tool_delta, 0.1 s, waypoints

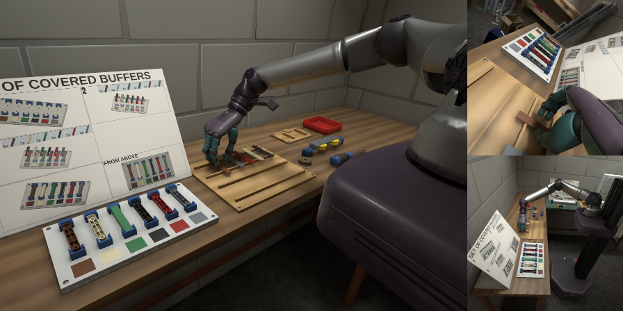R -15 363 701, -3 100 -3, -78 -5 -63, 22, tips 15 29 124, 24 66 126, 6 65 125, -10 40 66, -21 39 59. Base. Camera 398, 3 45 89, 100 -6 0

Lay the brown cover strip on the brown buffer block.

R499500519500500500499t500500500i500499500m500500499r500500500l500500500 B500500500
